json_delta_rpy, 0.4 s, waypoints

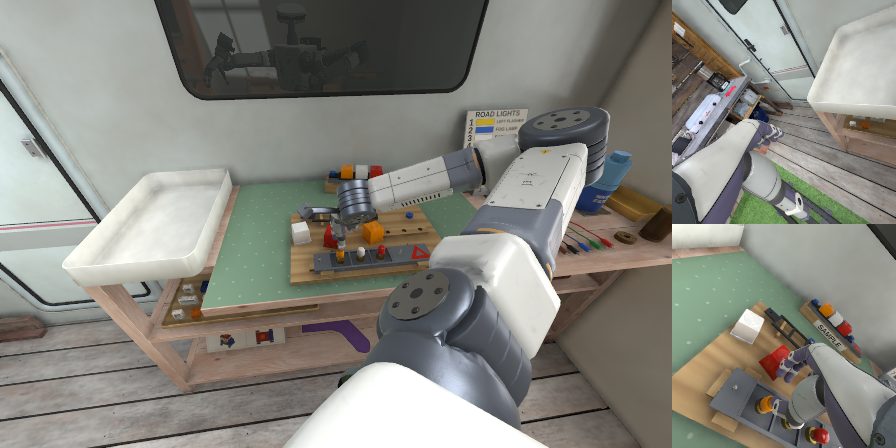R 354 -521 79, 1 0 -100, 63 -78 0, 28, tips 15 26 123, 24 69 125, 6 69 125, -10 40 66, -22 39 59. L 622 7 260, 0 -1 -100, -100 0 0, 96, tips 15 12 123, 21 -106 124, 4 -106 125, -13 -107 122, -28 -104 102. Base. Head -59 39. Camera 90 -67 554, 41 -67 -62, -86 -52 0

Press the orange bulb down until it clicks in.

{"right": {"position": {"x": 1.0, "y": -1.7, "z": -6.0}, "rotation": {"roll": -0.4, "pitch": 0.5, "yaw": 0.1}, "grip": 0.31, "thumb": {"thumb_x": 0.4, "thumb_y": -1.2, "thumb_z": 1.3}, "index": {"index_x": 0.0, "index_y": -0.4, "index_z": 0.1}, "middle": {"middle_x": 0.0, "middle_y": -0.1, "middle_z": 0.0}, "ring": {"ring_x": 0.0, "ring_y": 0.1, "ring_z": -0.5}, "little": {"little_x": 0.9, "little_y": -0.1, "little_z": -0.3}}, "left": {"position": {"x": 3.4, "y": -4.9, "z": -1.7}, "rotation": {"roll": 0.3, "pitch": 0.2, "yaw": 0.0}}, "base": {"forward": 0.0, "left": 0.1, "turn_left": 0.0}}
